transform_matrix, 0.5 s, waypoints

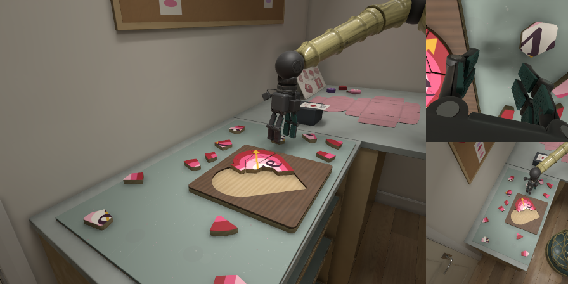R 636 -291 69, 3 3 -100, -43 -90 -4, 65. Camera 409 546 417, 47 -78 -40, -86 -50 -4
matrix: 0.901 -0.433 0.029 0.636 -0.434 -0.901 0.028 -0.291 0.014 -0.038 -0.999 0.069; gripper: 0.065

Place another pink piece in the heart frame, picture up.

matrix: 0.982 -0.188 0.001 0.658 -0.188 -0.982 0.003 -0.358 0.000 -0.004 -1.000 0.060
